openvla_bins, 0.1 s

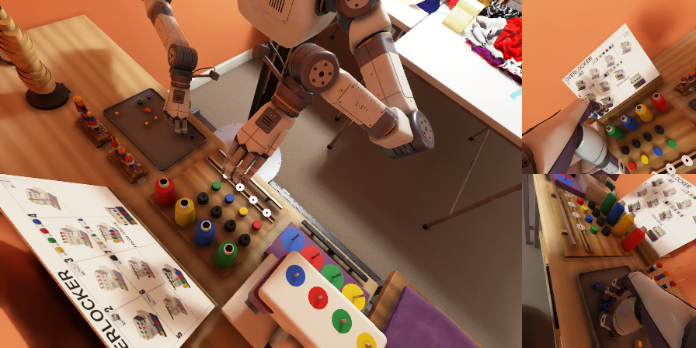R -272 -170 931, -22 48 85, -4 86 -50, 19, tips 15 31 123, 24 66 125, 6 64 125, -10 40 65, -21 39 59. L -31 -39 578, -22 48 85, 65 -57 50, 96, tips 15 12 123, 21 -106 124, 4 -106 125, -13 -107 122, -28 -104 102. Base. Camera 1550, 22 -48 -85

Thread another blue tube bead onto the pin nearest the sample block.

128 129 129 128 128 128 44 128 128 128 128 127 128 128 128 128 128 128 128 128 128 128 128 128 128 128 128 128 255 128 128 128 128 128 128 128 128 128 128 128 128 128 128 128 128 128 128
